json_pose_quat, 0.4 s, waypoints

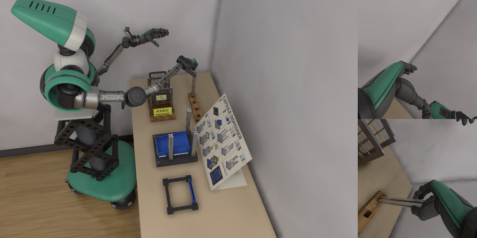R 670 93 210, 53 1 -85, 0 100 1, 15, tips 16 30 124, 23 61 125, 6 60 125, -10 40 62, -21 39 56. L 499 252 374, 80 -59 -5, -58 -76 -29, 96, tips 15 12 123, 21 -106 124, 4 -106 125, -13 -107 122, -28 -104 102. Base. Camera 332 -1114 1209, 14 65 -75, 98 -18 3
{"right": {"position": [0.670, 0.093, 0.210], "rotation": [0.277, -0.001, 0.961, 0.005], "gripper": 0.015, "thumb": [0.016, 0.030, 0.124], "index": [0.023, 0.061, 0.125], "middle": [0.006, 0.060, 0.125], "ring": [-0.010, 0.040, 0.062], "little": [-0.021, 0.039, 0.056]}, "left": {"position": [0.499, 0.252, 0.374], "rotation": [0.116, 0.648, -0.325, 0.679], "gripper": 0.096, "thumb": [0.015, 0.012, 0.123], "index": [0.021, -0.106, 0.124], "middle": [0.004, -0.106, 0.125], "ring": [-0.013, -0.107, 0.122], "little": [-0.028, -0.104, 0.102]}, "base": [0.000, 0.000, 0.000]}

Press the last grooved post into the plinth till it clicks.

{"right": {"position": [0.667, 0.090, 0.252], "rotation": [0.273, -0.001, 0.962, 0.006], "gripper": 0.000, "thumb": [0.016, 0.037, 0.122], "index": [0.023, 0.056, 0.124], "middle": [0.006, 0.054, 0.122], "ring": [-0.009, 0.041, 0.058], "little": [-0.021, 0.040, 0.053]}, "left": {"rotation": [0.116, 0.651, -0.322, 0.678]}, "base": [0.000, 0.001, 0.000]}
